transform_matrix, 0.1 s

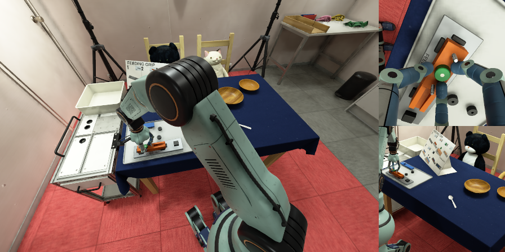R 482 201 60, 1 2 -100, 96 -30 0, 29, tips 0 -22 147, 20 11 146, -19 10 146. Camera 47 173 678, 55 -31 -78, -48 -87 0
matrix: 0.296 0.955 0.009 0.482 0.955 -0.296 0.020 0.201 0.021 0.002 -1.000 0.060; gripper: 0.029; thumb: 0.000 -0.022 0.147; index: 0.020 0.011 0.146; middle: -0.019 0.010 0.146

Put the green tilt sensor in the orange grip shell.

matrix: 0.296 0.955 0.009 0.482 0.955 -0.296 0.020 0.201 0.022 0.002 -1.000 0.059; gripper: 0.035; thumb: 0.000 -0.024 0.147; index: 0.021 0.012 0.146; middle: -0.023 0.014 0.147
